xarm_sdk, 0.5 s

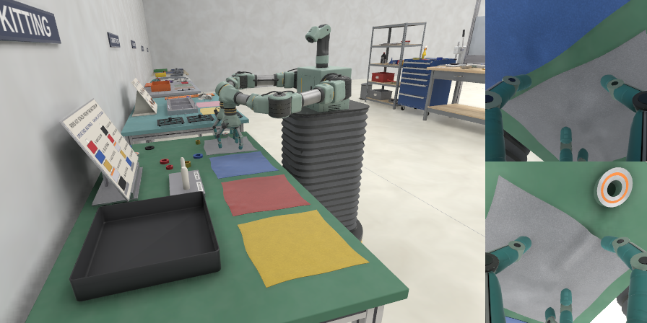R 544 -57 36, 0 0 -100, -100 5 0, 103, tips 0 -60 146, 52 30 147, -52 30 147. L 552 111 34, 0 1 -100, 100 -5 0, 103, tips 0 60 147, 52 -30 147, -51 -30 147. Base. Camera 818 1464 481, -21 -91 -37, -97 24 -5
right.set_servo_cartesian([543.7, -56.9, 36.1, -179.8, 0.1, -93.0])
right.set_gripper_position(619)
right.move_thumb(0.0, -59.8, 146.5)
right.move_index(51.9, 29.7, 146.8)
right.move_middle(-51.6, 29.9, 146.6)
left.set_servo_cartesian([551.7, 110.6, 34.4, 179.9, -0.4, 87.1])
left.set_gripper_position(617)
left.move_thumb(0.0, 59.6, 146.9)
left.move_index(51.6, -29.7, 146.7)
left.move_middle(-51.5, -29.8, 146.9)
base.move(0.0, 0.0, 0.0)

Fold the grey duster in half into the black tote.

right.set_servo_cartesian([540.9, -61.4, 35.5, -179.8, 0.1, -93.0])
right.move_thumb(0.0, -59.5, 147.2)
right.move_index(51.1, 28.9, 147.0)
right.move_middle(-51.8, 29.9, 146.5)
left.set_servo_cartesian([549.1, 110.3, 34.9, 179.9, -0.4, 87.1])
left.set_gripper_position(619)
left.move_thumb(0.0, 60.1, 147.2)
left.move_index(51.4, -29.6, 147.2)
left.move_middle(-51.8, -30.1, 146.9)
